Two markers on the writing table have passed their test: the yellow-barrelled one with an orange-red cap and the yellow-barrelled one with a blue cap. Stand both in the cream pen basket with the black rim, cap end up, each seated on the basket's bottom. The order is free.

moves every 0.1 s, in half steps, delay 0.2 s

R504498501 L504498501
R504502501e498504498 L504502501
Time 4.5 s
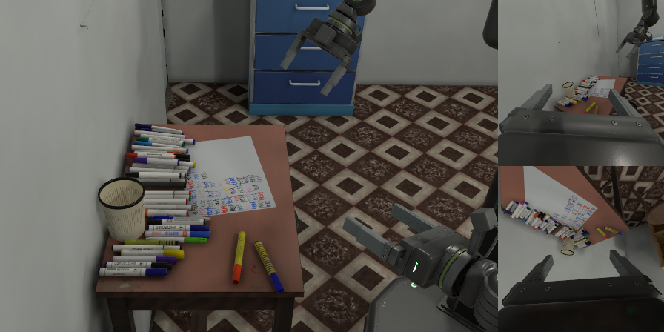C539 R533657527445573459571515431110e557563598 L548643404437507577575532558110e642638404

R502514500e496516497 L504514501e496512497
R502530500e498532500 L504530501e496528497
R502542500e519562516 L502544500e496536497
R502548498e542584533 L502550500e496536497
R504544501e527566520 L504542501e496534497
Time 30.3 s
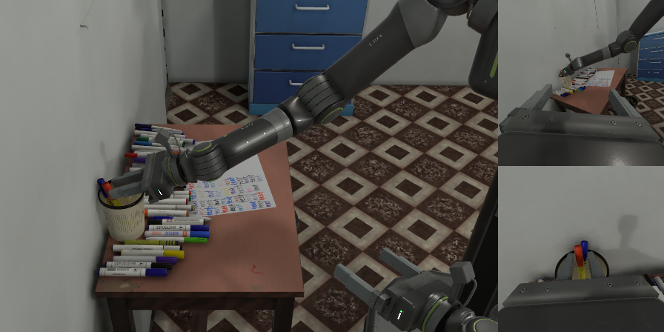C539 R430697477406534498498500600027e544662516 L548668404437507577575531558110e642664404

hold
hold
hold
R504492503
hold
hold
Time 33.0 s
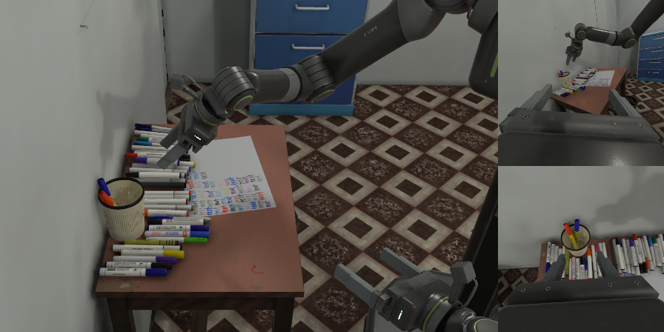C539 R458677482433574499497500600060e542659535 L548668403437507577575532558110e642663404

R502498500
hold
hold
hold
hold
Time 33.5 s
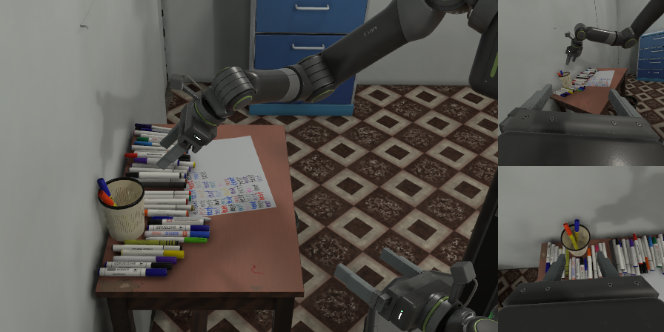C539 R458678482433574499497500600060e542659535 L548668404437507577575532558110e643663404

done
